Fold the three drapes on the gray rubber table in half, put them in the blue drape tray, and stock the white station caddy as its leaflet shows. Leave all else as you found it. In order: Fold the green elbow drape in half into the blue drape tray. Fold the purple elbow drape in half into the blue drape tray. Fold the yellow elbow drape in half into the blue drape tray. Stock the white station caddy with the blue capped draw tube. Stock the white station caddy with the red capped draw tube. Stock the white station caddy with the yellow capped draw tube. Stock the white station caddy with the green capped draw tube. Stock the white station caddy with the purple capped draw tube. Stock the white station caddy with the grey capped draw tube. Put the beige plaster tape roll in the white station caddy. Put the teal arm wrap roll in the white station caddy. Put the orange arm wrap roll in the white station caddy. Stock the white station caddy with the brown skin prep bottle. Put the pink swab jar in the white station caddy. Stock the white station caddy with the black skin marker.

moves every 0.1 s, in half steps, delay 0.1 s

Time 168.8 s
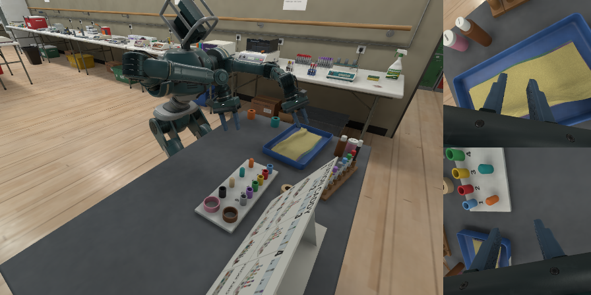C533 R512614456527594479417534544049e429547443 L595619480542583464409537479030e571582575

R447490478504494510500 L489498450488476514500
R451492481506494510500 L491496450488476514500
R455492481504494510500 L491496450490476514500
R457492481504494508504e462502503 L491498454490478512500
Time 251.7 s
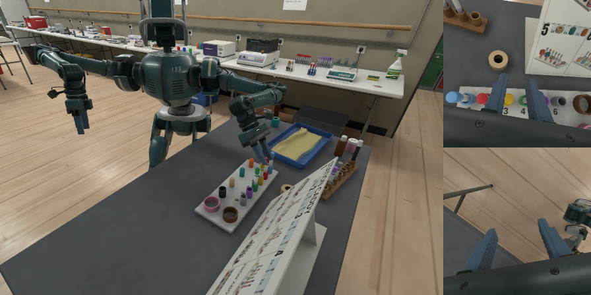C533 R364609443498598482475517595060e312551505 L542617406547577456431500428027e561585490

L560498506500504500500
L562498506500504500500
L564500506498504500500
L562500506
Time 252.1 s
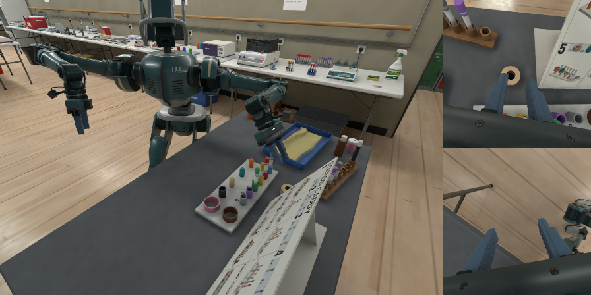C533 R364609443498598482475517595060e312551505 L556617407545577454428500430027e565582498

L560500506500502500500
L556500506500504500500
L552500506
L546500505
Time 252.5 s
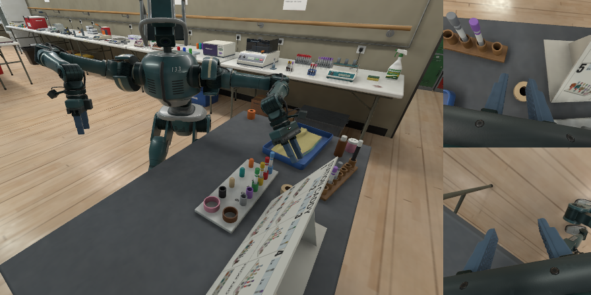C533 R364609443498598482475517595060e312551505 L569617408544577453427500432027e567580506

L540502503
L540504503
L540508505
L540512505
